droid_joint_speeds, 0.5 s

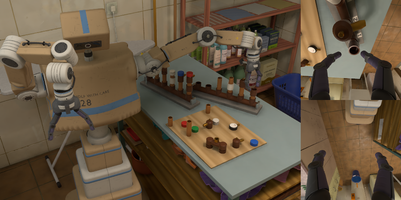R joints 149 4 -120 78 -84 59 61, 383 -143 1116, 0 0 -100, 0 100 0, 126, tips 0 -74 146, 0 74 147. L joints -1 115 -58 43 -40 63 -7, 130 817 947, 16 4 -99, -31 95 -1, 50, tips 0 34 146, 0 -33 147. Torso joints 427. Base. Camera 1363 -180 1826, -80 27 -53, 35 94 -4

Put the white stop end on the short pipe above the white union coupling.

[0.00, -0.01, 0.00, -0.01, 0.00, 0.00, 0.00, 0.00, 0.000, 0.000, 0.000, 0.000, 0.000, 0.000, 0.63, 0.42, -0.01, 1.44, -0.17, -0.86, -0.31, 0.60, 0.000, 0.000, 0.000, 0.000, 0.000, 0.000, 0.000, 0.000, 0.000, 0.000]
